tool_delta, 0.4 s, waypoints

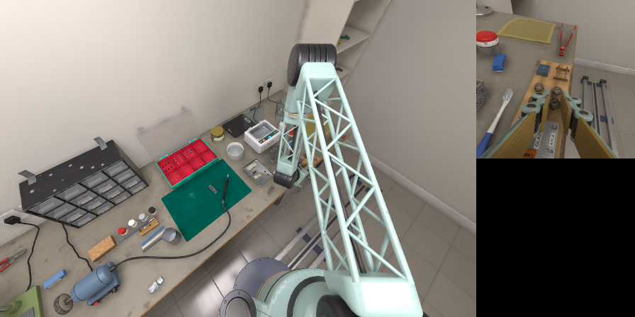R 411 948 578, 56 61 56, 70 0 -71, 21. Base. Camera 1758, 0 83 56, 100 0 0

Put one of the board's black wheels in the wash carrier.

R501494432514499489490
